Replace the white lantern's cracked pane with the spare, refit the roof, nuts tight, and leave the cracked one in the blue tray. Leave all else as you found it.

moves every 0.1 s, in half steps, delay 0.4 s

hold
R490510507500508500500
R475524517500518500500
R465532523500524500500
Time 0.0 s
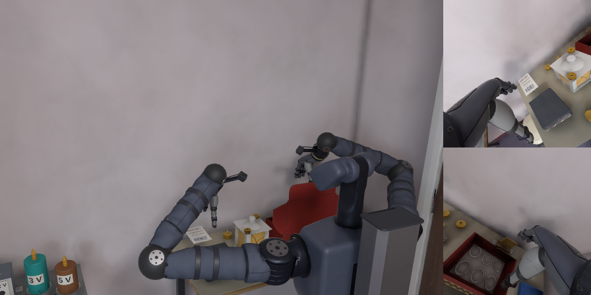C520 R584681645500600500465500594096t515488623i521606624m504606625r487607622l472604602e669662622 L489684575500600500536500407096t515512623i521394624m504394625r487393622l472396602e456676495

R463534524500526500500
R475526517500520500500
R490510507
hold
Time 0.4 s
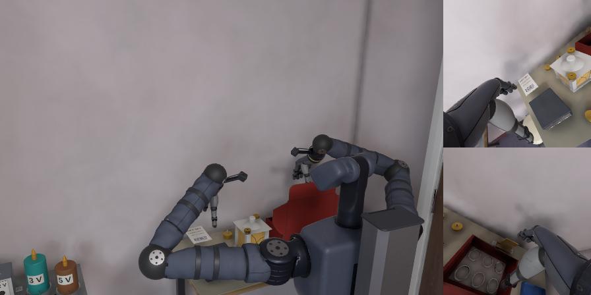C520 R580685648500600500475500597096t515488623i521606624m504606625r487607622l472604602e663662624 L489684575500600500536500407096t515512623i521394624m504394625r487393622l472396602e456676495

hold
hold
R500498500 L500498500
R500492500e500490500 L500492500e500492500
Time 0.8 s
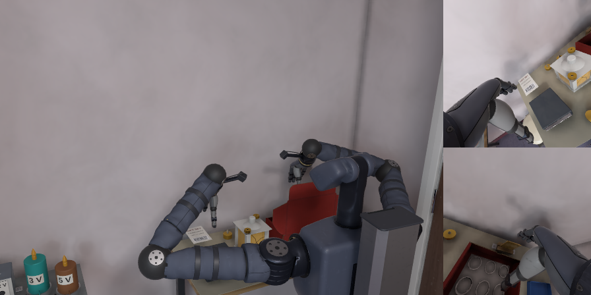C520 R577688650500600500484500599096t515488623i521606624m504606625r487607622l472604602e659663625 L489684575500600500536500407096t515512623i521394624m504394625r487393622l472396602e456676495

R500486500e500482500 L500486500e502486499
R500478500e500476500 L502480499e500478500
R500472500e500474500 L502472499e500472500
R500466500e500466500 L500466500e500464500
R502460499e500460500 L500460500e500460500
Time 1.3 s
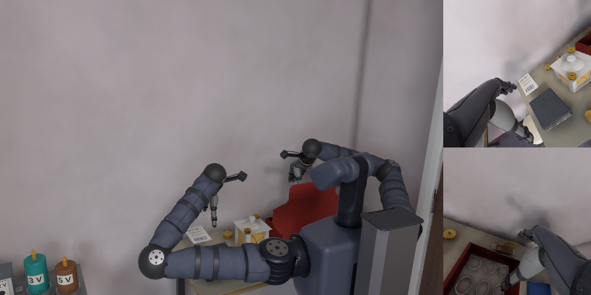C520 R577687650500600500484500599096t515488623i521606624m504606625r487607622l472604602e659661625 L489683575500600500536500407096t515512623i521394624m504394625r487393622l472396602e456674495

R502454499e500454500 L500454500e500454500
R500450500e499452498 L500448500e499452503
R500446500e497452499 L500446500e500454507
R500450500e497454499 L500450500e499456506
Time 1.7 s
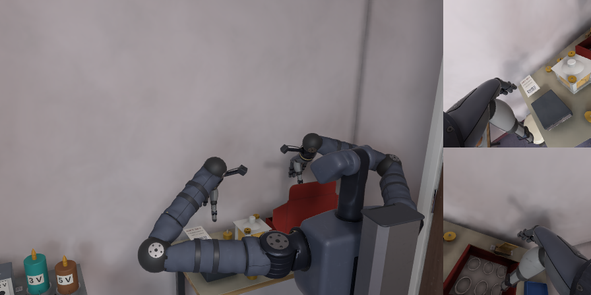C520 R577680650500600500484500599096t515488623i521606624m504606625r487607622l472604602e659654625 L489676575500600500536500407096t515512623i521394624m504394625r487393622l472396602e456667495

R500456500e500456500 L500456500e500456500
R500458500e500456500 L502456499e500456500
R500456500e500458500 L502456499e500456500
R500456500e500458500 L500456500e500458500
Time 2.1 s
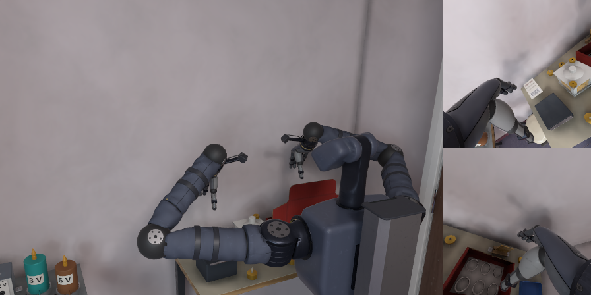C520 R577669650500600500484500599096t515488623i521606624m504606625r487607622l472604602e659643625 L489665575500600500536500407096t515512623i521394624m504394625r487393622l472396602e456657496

R500460500e500460500 L500460500e501460497
R500462500e500462500 L500462500e499462498
R502462499e500462500 L500462500e500462500
R502462499e500460500 L500462500e500462500
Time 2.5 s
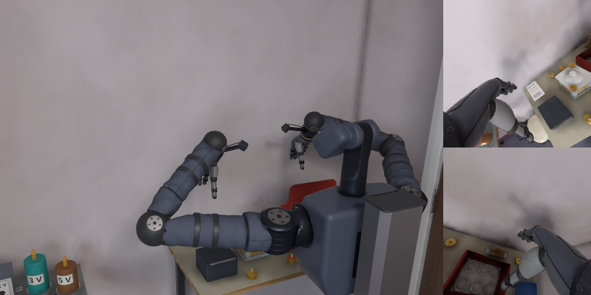C520 R577660650500600500484500599096t515488623i521606624m504606625r487607622l472604602e658634625 L489655575500600500536500407096t515512623i521394624m504394625r487393622l472396602e456647496

R500458500e500458500 L500458500e500460500
R500458500e498458501 L500458500e500458500
R499456498e500456500 L500456500e500456500
R500458500e500458500 L500458500e500456500
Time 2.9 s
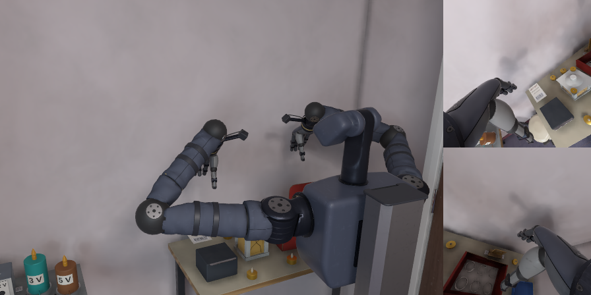C520 R577651650500600500484500599096t515488623i521606624m504606625r487607622l472604602e659626625 L489647575500600500536500407096t515512623i521394624m504394625r487393622l472396602e456639496

R500460500e500458500 L502458499e501458497
R500462500e500460500 L502460499e501460497
R502460499e500462500 L500460500e500462500
R502460499e500462500 L500462500e500462500
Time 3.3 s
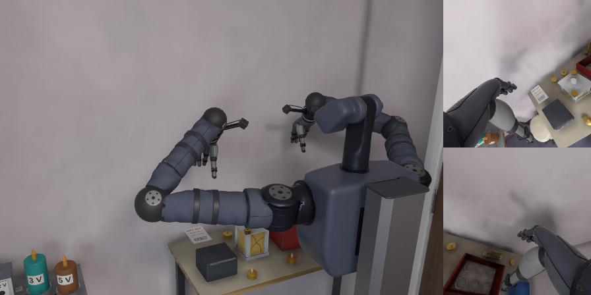C520 R577642650500600500484500599096t515488623i521606624m504606625r487607622l472604602e658616625 L489638575500600500536500407096t515512623i521394624m504394625r487393622l472396602e456630496

R500462500e500460500 L500462500e500462500
R500462500e500460500 L500462500e500462500
R500458500e498460501 L500458500e500460500
R500456500e498458501 L500456500e500458500
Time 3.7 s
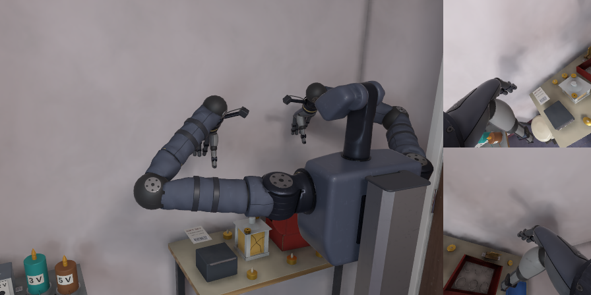C520 R577633650500600500484500599096t515488623i521606624m504606625r487607622l472604602e659608625 L489629575500600500536500407096t515512623i521394624m504394625r487393622l472396602e456621496

R500456500e500456500 L500456500e500456500
R500458500e500456500 L502458499e500456500
R500456500e500456500 L502456499e500456500
R502456499e500456500 L500456500e501456497
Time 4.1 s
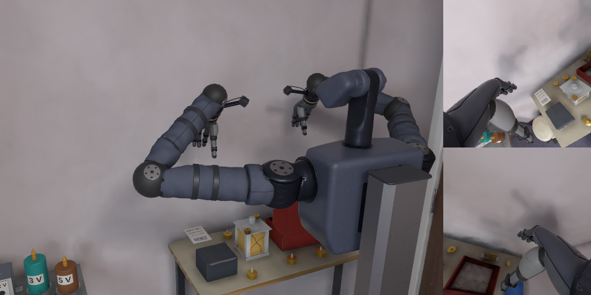C520 R577625650500600500484500599096t515488623i521606624m504606625r487607622l472604602e658599625 L489620575500600500536500407096t515512623i521394624m504394625r487393622l472396602e456612496

R502458499e500458500 L500456500e500458500
R500458500e500458500 L500458500e500458500
R500456500e500456500 L500458500e500458500
R500458500e500456500 L500458500e501458497
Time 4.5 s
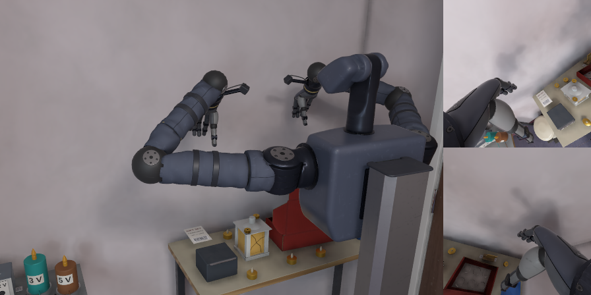C520 R577615650500600500484500599096t515488623i521606624m504606625r487607622l472604602e658589625 L489611575500600500536500407096t515512623i521394624m504394625r487393622l472396602e456603496

R500458500e500458500 L500458500e500458500
R500458500e500460500 L502458499e500458500
R500462500e500462500 L502462499e501460497
R500468500e501464502 L500468500e499464496
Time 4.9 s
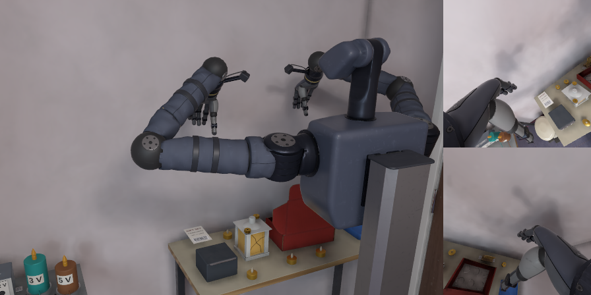C520 R577606650500600500484500599096t515488623i521606624m504606625r487607622l472604602e659580625 L489601575500600500536500407096t515512623i521394624m504394625r487393622l472396602e456593496

R502474499e503468501 L500474500e501468494
R500482500e503478501 L500482500e499476496
R500490500 L500488500e500488500
R500494500 L500494500
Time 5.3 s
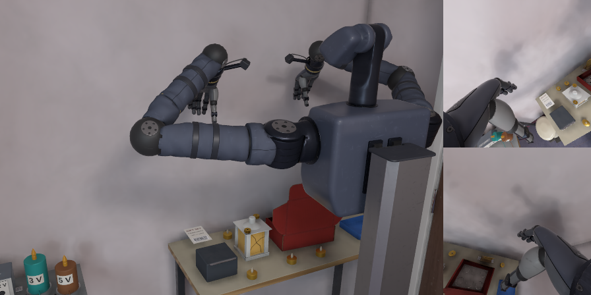C520 R577598650500600500484500599096t515488623i521606624m504606625r487607622l472604602e659572625 L489593575500600500536500407096t515512623i521394624m504394625r487393622l472396602e456585496

hold
hold
hold
hold
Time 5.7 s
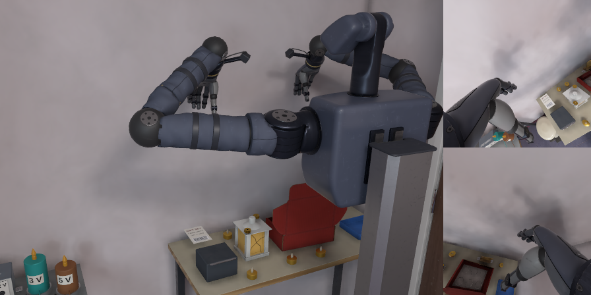C520 R577594650500600500484500599096t515488623i521606624m504606625r487607622l472604602e659569625 L489590575500600500536500407096t515512623i521394624m504394625r487393622l472396602e456581495

B504500500
B514500500
B522500500
B519500500
hold
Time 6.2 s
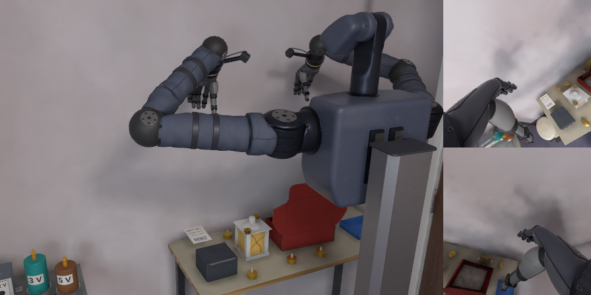C520 R577594650500600500484500599096t515488623i521606624m504606625r487607622l472604602e659569626 L489590575500600500536500407096t515512623i521394624m504394625r487393622l472396602e456582496

hold
hold
hold
hold
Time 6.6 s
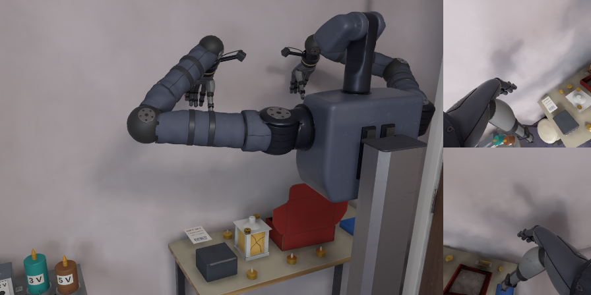C520 R573595660500600499484501599096t515488623i521606624m504606625r487607622l472604602e656569632 L486590584500600499536499407096t515512623i521394624m504394625r487393622l472396602e454582502

Li501500500r500516501l500505502
R496508515 Li502500500m501500500r500544493l502529507
Li502500500m502500500r502561465l506557491
Lr503546448l507557463
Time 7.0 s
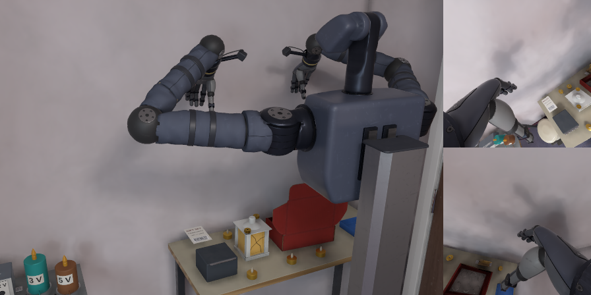C520 R575593655500600500484500599096t515488623i521606624m504606625r487607622l472604602e656568632 L487589579500600501536501407096t515512623i521394624m504394625r487393622l472396602e454582502

Lr502520459l504532453
Ll501506469
Ll500499489
L499504506500502500500t500498501i500504501m500502500r500499495l501499496
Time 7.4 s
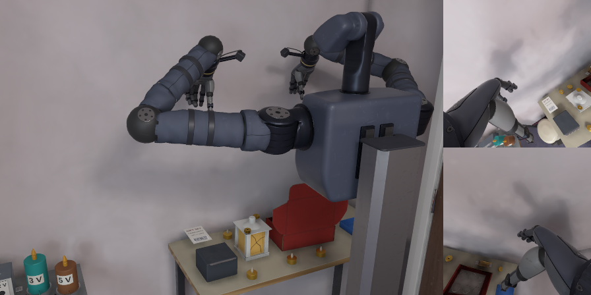C520 R574595658500600500484500599096t515488623i521606624m504606625r487607622l472604602e656569632 L486590582500600500536500407096t515512623i523394624m506394625r489457588l478455592e454582502

L507522507500518500500t500489501i500514501m500511500r500499496
L517548508500538500500t500489501i501514501m500512500l500500499
L527572508500558500500t500487500i501511500m500512500
L536590510500574500500t500488500i500511500m500512500
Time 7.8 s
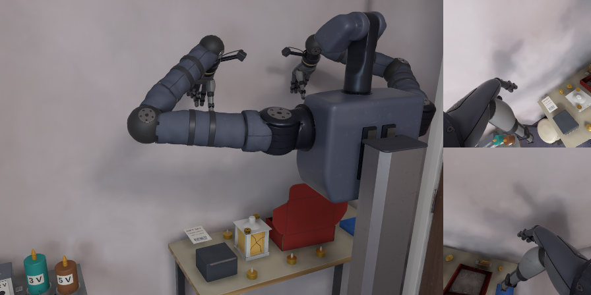C520 R574594657500600500484500599096t515488623i521606624m504606625r487607622l472604602e656569632 L487590581500600500535500406096t515512623i523396625m506394625r490461569l479461561e454582502

L538600513500582500500t500487500i500511500m500512500
L537602516502584499500t500487500i500511500m500512500
L537602519502584499500t500495500i500505500m500505500
L538604518502584499500t500497500i500503500m500505500
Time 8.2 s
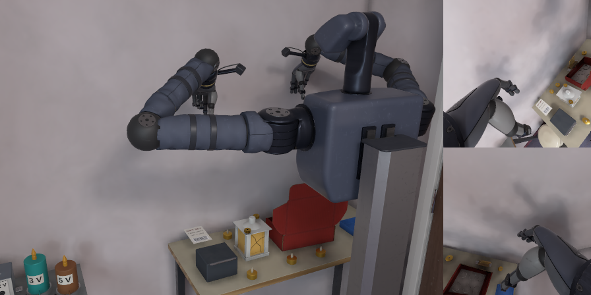C520 R574594657500600500484500599096t515488623i521606624m504606625r487607622l472604602e656569632 L492604583499600499495499400069t515496624i524413626m506410625r490460566l478461560e455586495

R500500500 L538604518502584499500t500502500m501500500
L537602516503584501500t500494499i500505499m500504499r500500499l500500499e490526572
L537602516501584502500t500499500i500501500m500502500r501500500l501500500e493528587
L539602515501584502500t500495500i500502500m500503500r500500499e499538597
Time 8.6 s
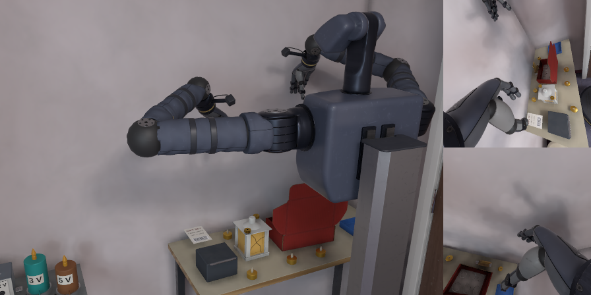C520 R574594657500600500484500599096t515488623i521606624m504606625r487607622l472604602e656569632 L500627587499600500437499422049t515486624i524423626m506421625r490460566l478461560e454589497

L539600515500584500500t500500501i500498500m500500501r500500501
L539600515500584500500
L537602516500584500500
L539602515501584502500
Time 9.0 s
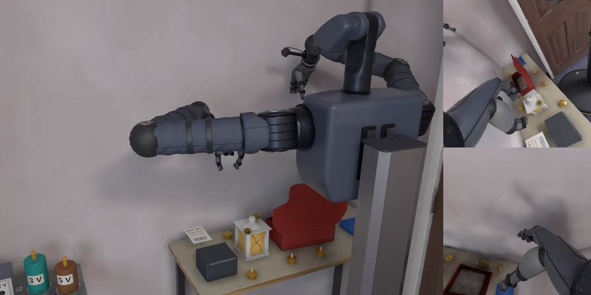C520 R574594657500600500484500599096t515488623i521606624m504606625r487607622l472604602e656569632 L509649590499600500404499474043t515483624i524425625m506424625r490460566l479461559e453596515

L539602515501582502500r500500499e548550605
L537602516500580500500m500500499e558548601
L534602516500576500500e564550589
L532602512501568502500e567550575
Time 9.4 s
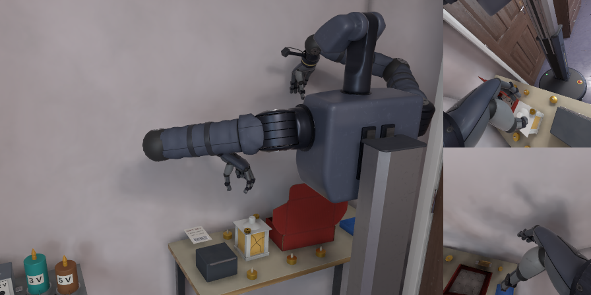C520 R574594657500600500484500599096t515488623i521606624m504606625r487607622l472604602e656569632 L517671594500600500407499536044t515483625i524424625m506423626r490460567l479461560e459609538

L520586508501546502500e552538549
L509564503503522501500
L503534501502508499500
L499512498
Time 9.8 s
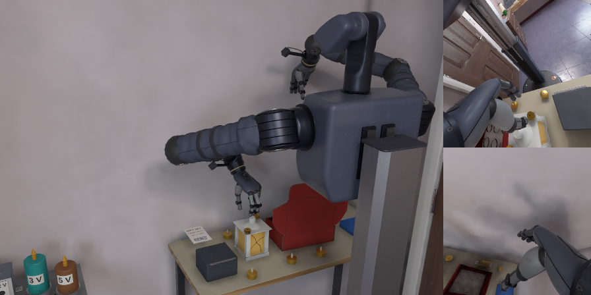C520 R574594657500600500484500599096t515488623i521606624m504606625r487607622l472604602e656569632 L524694597500600500440500580044t515483625i524424625m506423625r490460566l479461560e473619558

hold
hold
hold
hold
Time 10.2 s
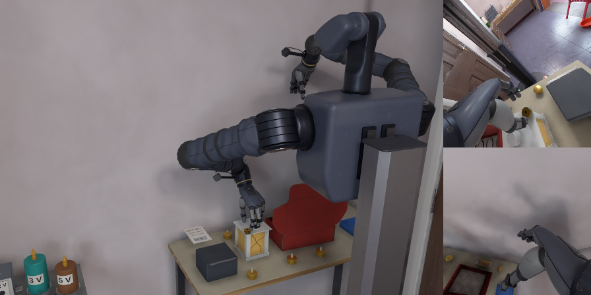C520 R574594657500600500484500599096t515488623i521606624m504606625r487607622l472604602e656569632 L526703597500600501449500586044t515483625i524424625m506423625r490460566l479461560e477624561

hold
L500498500
hold
hold
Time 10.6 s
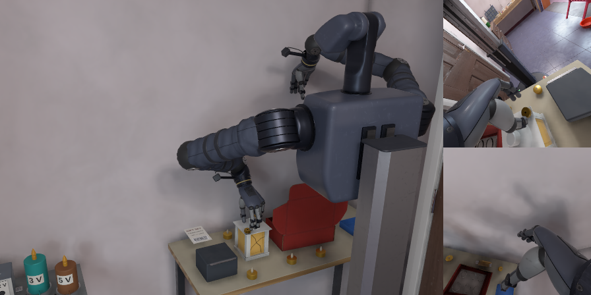C520 R574594657500600500484500599096t515488623i521606624m504606625r487607622l472604602e656569632 L526703597500600501449499586044t515483625i524424625m506423625r490460566l479461560e477624561

L499512506t500496499i500502500m500502500
L497526509t500494499i500505500m500504500
L497532507m500504500
L498530501t500496500i500505500m500504500
L500518500m500504500
Lt500492498i499504499m500504499r500500499l500500499
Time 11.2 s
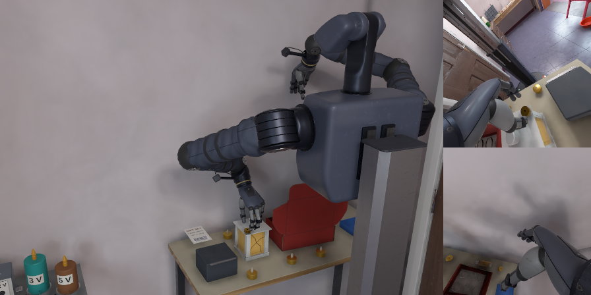C520 R574594657500600500484500599096t515488623i521606624m504606625r487607622l472604602e656569632 L525705599500600501449499586039t515480624i524426625m506425625r490460566l479461560e478625562

Lt500499500i500501500m500502500r500499500l499500500
Lt500492498i500504499m500504499r500500499l500500499
Lt501487497i499507499m500506499r500500497l501500498
Lt502479494i499510498m500509497
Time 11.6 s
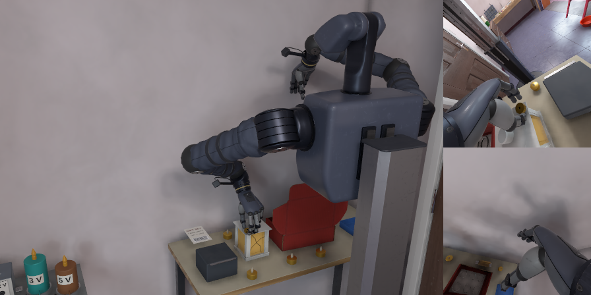C520 R574594657500600500484500599096t515488623i521606624m504606625r487607622l472604602e656569632 L525709599500600501449500586028t515474624i524431625m506431625r490460566l479461559e480627562

Lt502478493i499509498m500508497r500500497l501499497
L502500496500498500500t502478492i499511497m500510497r500500497
Lt501478492i499512497l500500498
Lt501477491m499510496r500500497l500500498
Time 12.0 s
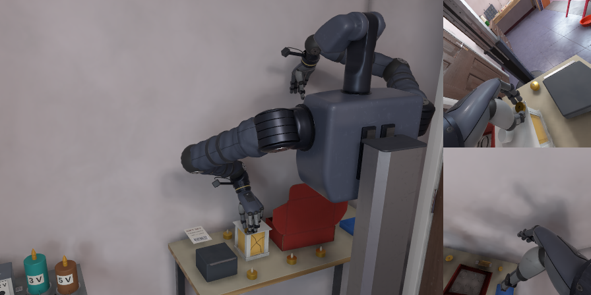C520 R574594657500600500484500599096t515488623i521606624m504606625r487607622l472604602e656569632 L525709599500600501449499586017t516468623i523437624m506436624r490460563l479461557e480627562

L503500498498498501500m499510496l500500498
L502500499498494501500t502476491r500499497l500499498
L502502499500482500500l500499498
L502502496502444499500e470502462
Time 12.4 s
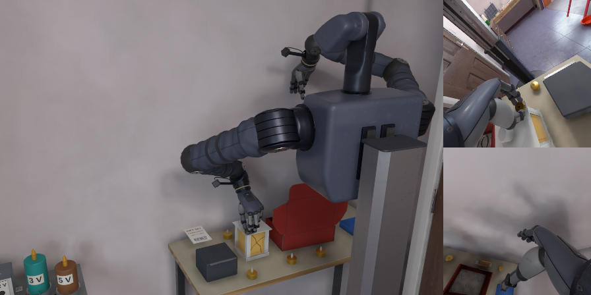C520 R574594657500600500484500599096t515488623i521606624m504606625r487607622l472604602e656569632 L525709599500600501448499585015t516468623i524438625m506437624r490460560l479461554e480627562

L502502496502406499500i498511496r499499499l500499499
L501502497501388497500
L499502498501386497500e452498410
L499502498501388497500r500499499l500499499
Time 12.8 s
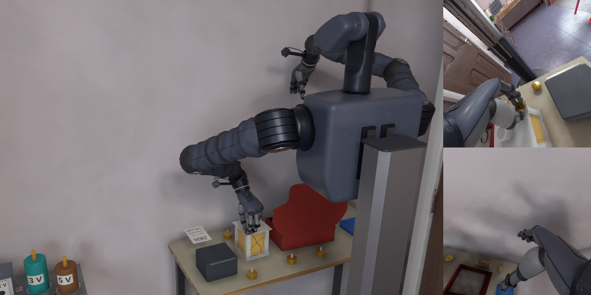C520 R574594657500600500484500599096t515488623i521606624m504606625r487607622l472604602e656569632 L525709599499600501432499573015t516468623i524438625m506437624r491459557l479459552e477627558

L500502500502392499500
L498502501502404499500
L498502501502418499500
L500502500501424497500e497520442
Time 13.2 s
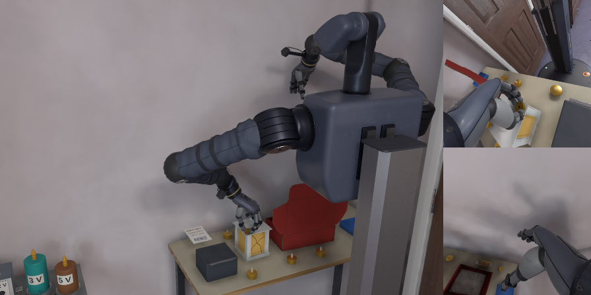C520 R574594657500600500484500599096t515488623i521606624m504606625r487607622l472604602e656568632 L525709598499600501400499500015t515467623i524439625m506436624r490458557l478458551e467627540

L500502500501424497500e517554424
L500502500502424499500e530568420
L500502500501418502500
L498502501501408502500
